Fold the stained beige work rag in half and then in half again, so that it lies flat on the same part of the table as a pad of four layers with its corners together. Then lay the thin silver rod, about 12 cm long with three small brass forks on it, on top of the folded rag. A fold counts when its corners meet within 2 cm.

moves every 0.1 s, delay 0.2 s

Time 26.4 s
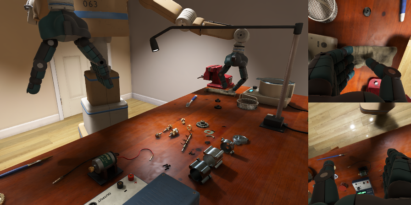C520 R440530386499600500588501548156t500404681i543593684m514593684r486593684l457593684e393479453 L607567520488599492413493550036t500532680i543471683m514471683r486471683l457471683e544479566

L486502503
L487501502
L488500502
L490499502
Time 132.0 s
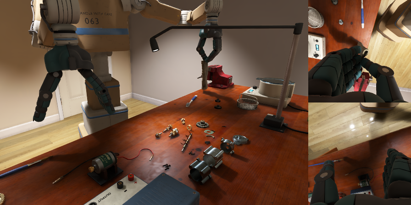C520 R440550386499600501588501548156t500404681i543593684m514593684r486593684l457593684e393500453 L575529533500600500412500547000t500516680i543495684m514495684r486494684l457495684e550476612

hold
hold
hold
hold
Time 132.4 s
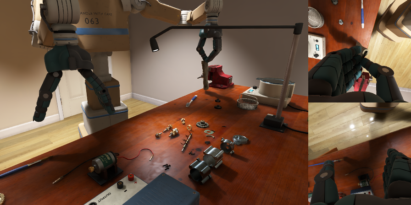C520 R440550386499600501588501548156t500404681i543593684m514593684r486593684l457593684e393500453 L575529533500600500412500547000t500516680i543495684m514495684r486494684l457495684e550476612

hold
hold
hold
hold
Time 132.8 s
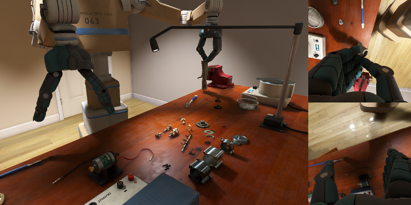C520 R440550386499600500588501548156t500404681i543593684m514593684r486593684l457593684e393500453 L575529533500600500412500547000t500516680i543495684m514495684r486494684l457495684e550476612

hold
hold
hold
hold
